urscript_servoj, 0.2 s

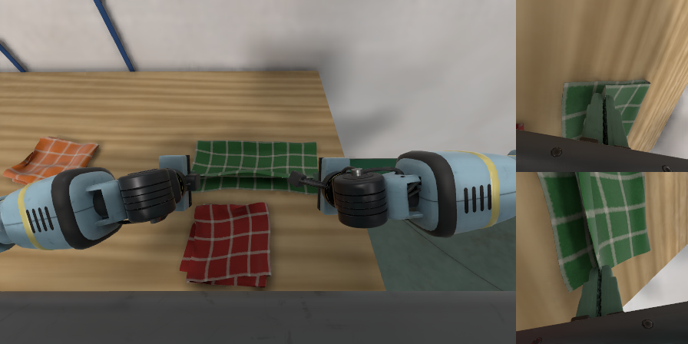R joints 109 42 -106 131 27 -81 9, 487 -150 832, 67 2 -74, 74 0 67, 2. L joints 83 45 -77 130 -158 87 170, 495 169 829, 66 0 -75, 75 1 66, 2. Torso joints 384. Base. Head 0 55. Camera 195 0 1276, 57 0 -82, 0 -100 0
servoj([1.8956, 0.7366, -1.8474, 2.2818, 0.4633, -1.4137, 0.1586]) # right
rq_move(250) # right
servoj([1.4458, 0.7895, -1.3448, 2.2639, -2.7629, 1.5246, 2.9614]) # left
rq_move(251) # left
set_torso([0.384])
set_base([0.000, 0.000, 0.0000])
set_head([-0.0004, 0.9599])

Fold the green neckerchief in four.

servoj([1.8929, 0.7424, -1.8515, 2.3183, 0.4466, -1.4489, 0.1695]) # right
rq_move(192) # right
servoj([1.4349, 0.8035, -1.3447, 2.3024, -2.7806, 1.5433, 2.9730]) # left
rq_move(193) # left
